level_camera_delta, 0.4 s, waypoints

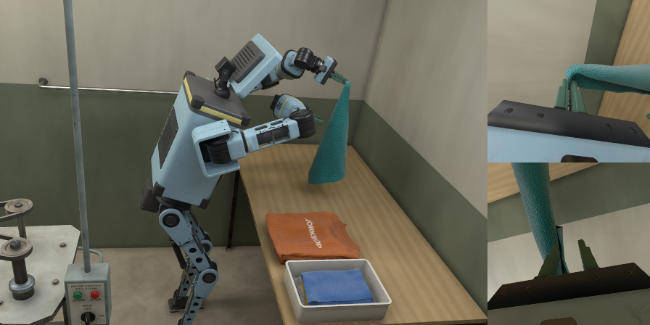R 436 786 1939, 95 31 7, -7 0 100, 36. L 506 579 1915, 93 37 -3, -37 93 2, 4. Base. Camera 1981, 5 47 88, 99 -11 0

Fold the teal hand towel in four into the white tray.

R515506499500503500500 L500499500500500500496 B500500500
